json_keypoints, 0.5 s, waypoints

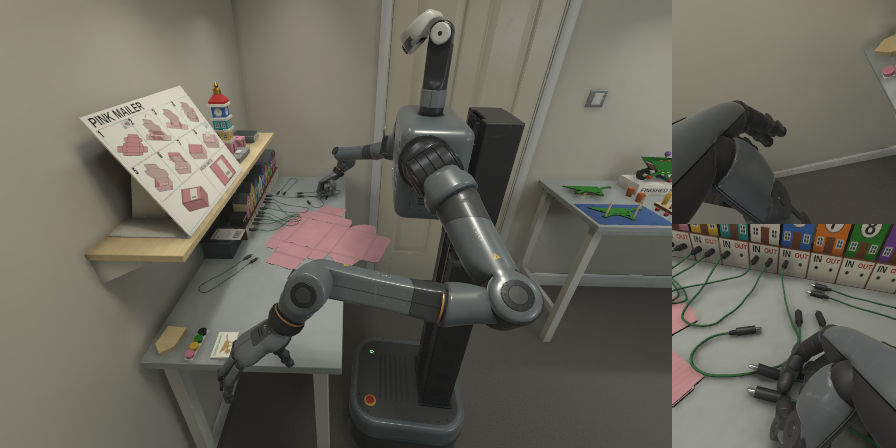R 427 -600 1, -4 48 -88, 100 -5 -7, 0, tips 17 33 108, 25 55 108, 6 44 72, -13 40 64. L 385 525 174, 0 0 -100, -88 -47 0, 96, tips 17 13 122, 29 -106 123, 6 -107 125, -18 -107 121. Base. Camera 187 903 743, 11 -85 -51, -99 -12 0
{"right": {"points": [431.5, -657.2, 106.4, 417.0, -599.2, 1.9, 437.0, -600.2, 0.5], "thumb": [16.6, 33.3, 108.2], "index": [24.6, 54.6, 108.4], "middle": [5.6, 44.0, 71.8], "ring": [-13.2, 40.4, 64.3]}, "left": {"points": [385.2, 524.7, 293.8, 333.6, 497.9, 173.9, 436.2, 552.0, 173.7], "thumb": [16.9, 12.6, 122.0], "index": [29.1, -106.0, 123.5], "middle": [5.6, -106.9, 124.6], "ring": [-18.0, -107.0, 121.0]}, "base": [0.0, 0.0, 0.000]}

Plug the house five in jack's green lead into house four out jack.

{"right": {"points": [431.0, -656.9, 118.5, 415.2, -598.7, 14.2, 435.6, -599.7, 12.6], "thumb": [17.6, 38.0, 106.1], "index": [24.2, 51.6, 107.2], "middle": [5.6, 44.1, 66.3], "ring": [-13.2, 40.4, 59.8]}, "left": {"points": [385.6, 523.9, 294.1, 334.0, 497.2, 174.2, 436.6, 551.2, 174.0]}, "base": [0.0, 0.0, -0.001]}
